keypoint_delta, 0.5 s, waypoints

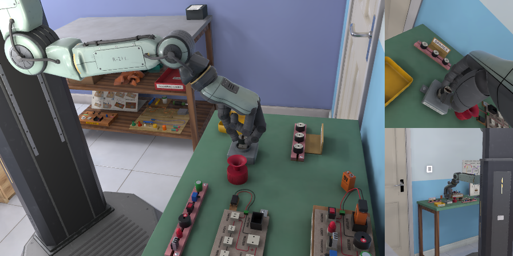R 75 468 686, 4 100 -1, 95 -4 -30, 13, tips 20 40 148, 30 72 150, 9 72 150, -14 50 68. Base. Camera 529, -5 53 84, 100 10 0

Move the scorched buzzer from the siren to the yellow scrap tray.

R499477501512499495486500503t505538483i497478491m498480490r500500500
